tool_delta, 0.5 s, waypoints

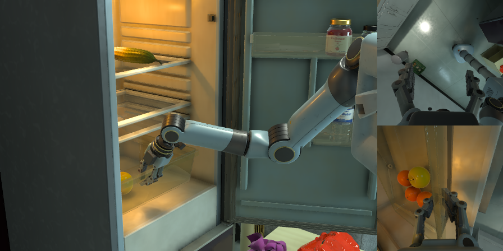R -143 608 1389, -42 84 35, 65 54 -53, 12. L 205 81 319, 0 100 0, -11 0 99, 104. Camera 700, 0 30 96, 100 0 0

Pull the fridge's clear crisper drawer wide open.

R500587441500500501488 L497498500500500500500
